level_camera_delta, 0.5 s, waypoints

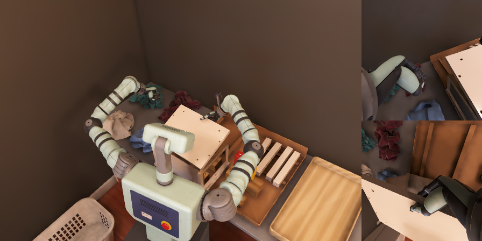R 24 1087 1121, -94 31 -12, 26 92 30, 11, tips 14 14 104, 18 37 104, 4 37 104. L -223 1025 1248, 39 88 -26, -54 -1 -84, 0, tips 18 -37 67, 14 -40 104, 5 -37 62. Base. Camera 1373, -6 69 72, 100 9 0

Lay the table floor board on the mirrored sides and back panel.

R491534490488499510489t506553471i493466468m503477479 L500500500t500500500i499500500m499500500
